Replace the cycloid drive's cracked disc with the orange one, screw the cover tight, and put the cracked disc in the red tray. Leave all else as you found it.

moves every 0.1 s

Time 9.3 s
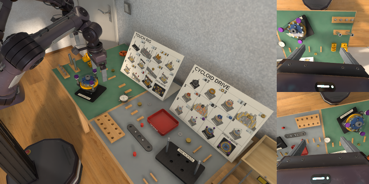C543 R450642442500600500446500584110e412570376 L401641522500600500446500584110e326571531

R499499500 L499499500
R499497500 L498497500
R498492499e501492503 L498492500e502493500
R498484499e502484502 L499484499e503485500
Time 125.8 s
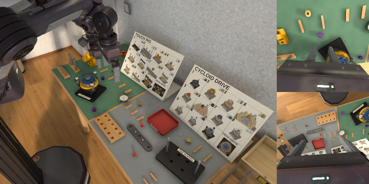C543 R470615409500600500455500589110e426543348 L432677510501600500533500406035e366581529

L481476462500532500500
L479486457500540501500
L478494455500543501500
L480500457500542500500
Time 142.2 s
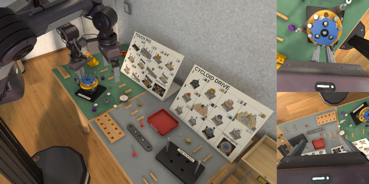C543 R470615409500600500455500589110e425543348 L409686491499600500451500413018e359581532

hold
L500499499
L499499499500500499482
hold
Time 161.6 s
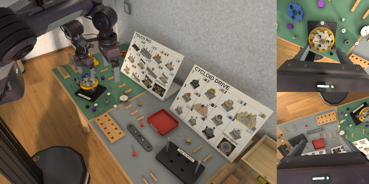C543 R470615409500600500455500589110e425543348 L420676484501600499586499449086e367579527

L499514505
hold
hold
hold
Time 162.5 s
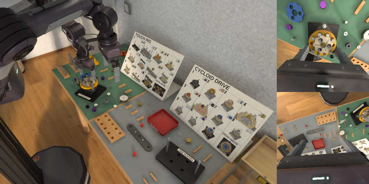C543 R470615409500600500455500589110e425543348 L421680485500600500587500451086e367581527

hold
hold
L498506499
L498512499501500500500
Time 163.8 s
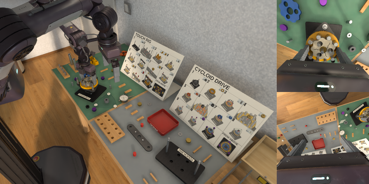C543 R470615409500600500455500589110e425543348 L420690485500600501587500451086e370586526

L499500500500500500460
hold
L499499500500500500460
L498499500500500500490
L498499499500500500490
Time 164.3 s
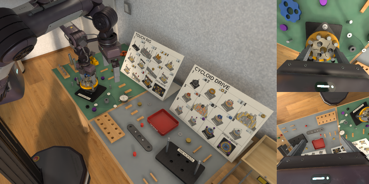C543 R470615409500600500455500589110e425543348 L420690485500600501587500451074e370586526

L499499500500500500490
hold
hold
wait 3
L499492499
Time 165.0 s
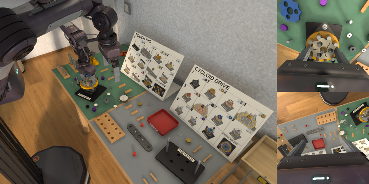C543 R470615409500600500455500589110e425543348 L420690485500600501587500451074e370586526

L499484499
L499480500e497489500
L499479500e497487499
L498477500e496488500
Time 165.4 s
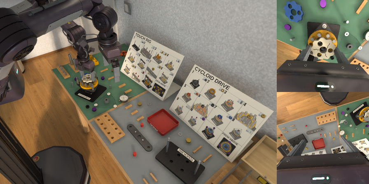C543 R470615409500600500455500589110e425543348 L420682484500600501587500451074e368581527

L499473500e495487500
L499473499
L499476499
L499485500
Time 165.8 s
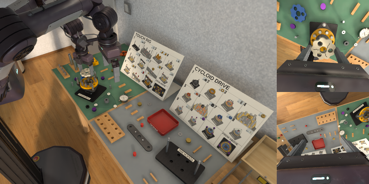C543 R470615409500600500455500589110e425543348 L420671484500600501587500451074e366576527

hold
hold
hold
hold
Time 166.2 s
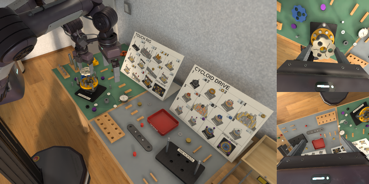C543 R470615409500600500455500589110e425543348 L420670484500600501587501451074e365575527

B501500499
B504500494
B511499485
B519499475
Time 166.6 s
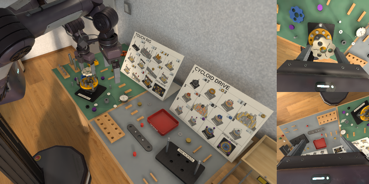C543 R472614406500600500458500591110e426543347 L425669483500600501586500448074e370575527

B526499466
B532499457
B538498450
B542497445
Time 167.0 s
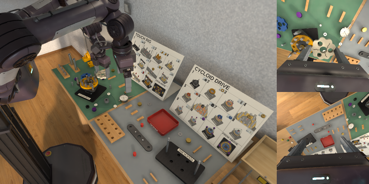C543 R485615393500600500471500596110e430543342 L449670476500600500578500437074e397575527

B544497441
B545497439
B545497440
B543497442
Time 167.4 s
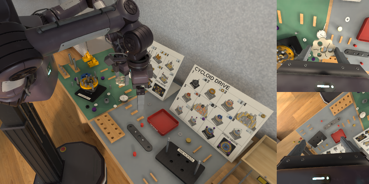C543 R498615373500600500489500599110e435543332 L478670460500600501565501424074e436575520

B540497446
B536498452
B531498459
B524499467
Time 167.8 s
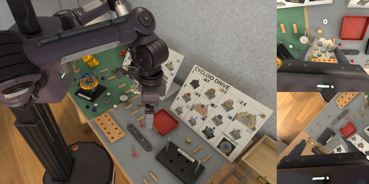C543 R506615355500600500503500600110e437543323 L498670445500600501553501415074e467575510

B517499477
B510500487
hold
hold
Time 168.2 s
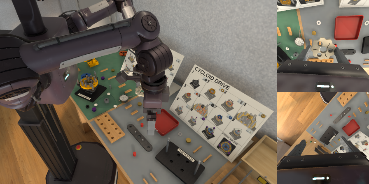C543 R507615351500600500506500600110e437543321 L502670441500600501550501414074e476575505

hold
hold
hold
hold
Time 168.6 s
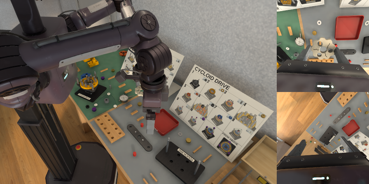C543 R507615351500600500506500600110e438543321 L502670441500600501550500414074e476575505

hold
hold
hold
hold
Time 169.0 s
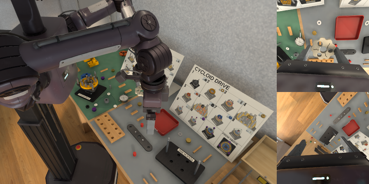C543 R507615351500600500506500600110e437543321 L502670441500600501550500414074e476575505

L509501493500499500500
L520502485500498500500
L528504477500497500500
L534505473500496500500
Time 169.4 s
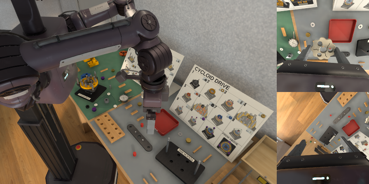C543 R507615351500600500506500600110e438543321 L512671434499600501554501416074e480577497

L535509472499496499500
L534513474499497499500
L530522478500497499500
L525530481
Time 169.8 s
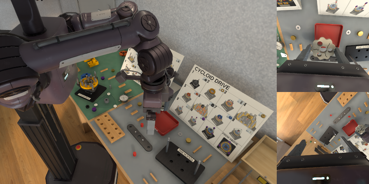C543 R507615351500600500506500600110e437543321 L527679422499600501558501418074e485582480

L518538487499499499500
L511541492
L504537497e500522482
L500527500500500499500
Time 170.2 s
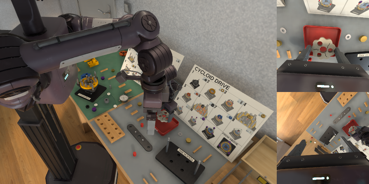C543 R507615351500600500506500600110e437543321 L531696419500600500558500419074e486593470

L499514502
L498504502
hold
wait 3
L499499502
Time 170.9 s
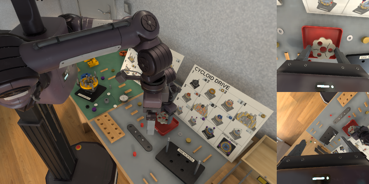C543 R507615351500600500506500600110e437543321 L531698419500600500558500419074e486595469

L498499503
hold
hold
hold
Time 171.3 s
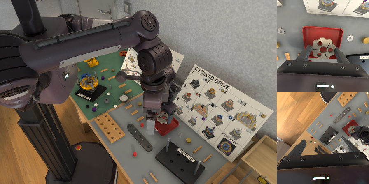C543 R507615351500600500506500600110e437543321 L531698419500600500558500419074e486595470

L498509502500498500500
L498519504500497500500
L498523504
L499521503
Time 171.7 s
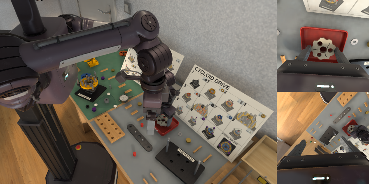C543 R507615351500600500506500600110e437543321 L531706420500600500560500420074e486600469

L498517501
L498510501
L498504501
hold
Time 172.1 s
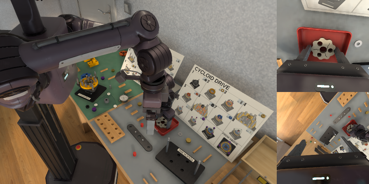C543 R507615351500600500506500600110e437543321 L531710420500600500560500420074e486603467

hold
hold
L499501501500500500514
L499501501500500500507
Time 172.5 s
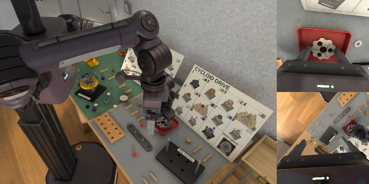C543 R507615351500600500506500600110e437543321 L531710420500600500560500420074e485603467

hold
hold
hold
hold
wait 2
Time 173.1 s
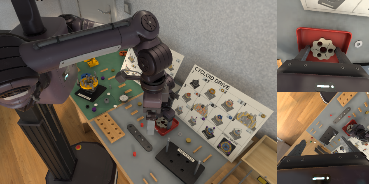C543 R507615351500600500506500600110e437543321 L531710420500600500560500420081e485603467

L498488501
L498476501
L499465502
L499459501
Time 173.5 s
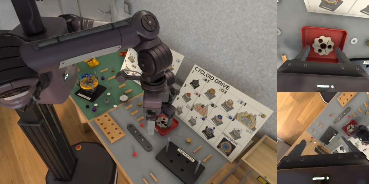C543 R507615351500600500506500600110e437543321 L531702420500600500560500420081e486598470

L499455501
L498455501
L499455502e497473503
L499457501
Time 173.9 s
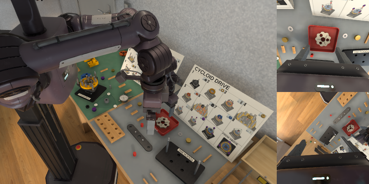C543 R507615351500600500506500600110e437543321 L531682420500600500560500420081e485586474

L499464501
L498474501
L499486501
L499495501
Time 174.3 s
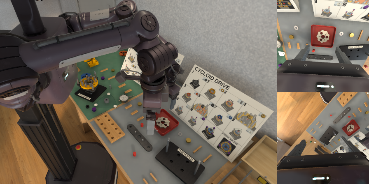C543 R507615351500600500506500600110e437543321 L531670420500600500560500420081e484579474

hold
hold
B498503505
B493510518
